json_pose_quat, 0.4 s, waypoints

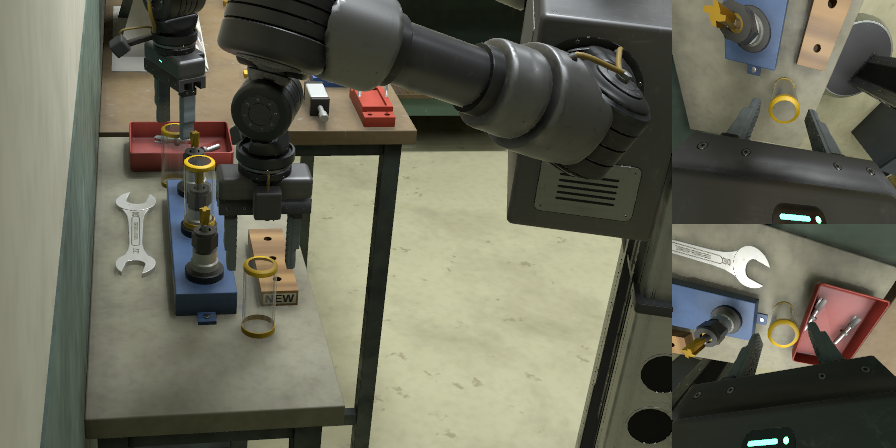R 644 -141 107, 0 0 -100, 71 -71 0, 64. L 427 228 107, 0 0 -100, -95 -32 0, 62. Base. Camera 211 1352 786, 10 -87 -48, -99 -15 7
{"right": {"position": [0.644, -0.141, 0.107], "rotation": [0.001, -0.923, -0.384, 0.001], "gripper": 0.064}, "left": {"position": [0.427, 0.228, 0.107], "rotation": [0.002, -0.812, 0.584, 0.001], "gripper": 0.062}, "base": [0.000, 0.000, 0.000]}

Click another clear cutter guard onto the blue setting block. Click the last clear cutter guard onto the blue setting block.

{"right": {"position": [0.645, -0.141, 0.076], "rotation": [-0.002, -0.923, -0.384, -0.002]}, "left": {"position": [0.428, 0.227, 0.076], "rotation": [-0.001, -0.811, 0.585, -0.001]}, "base": [0.000, 0.000, 0.001]}
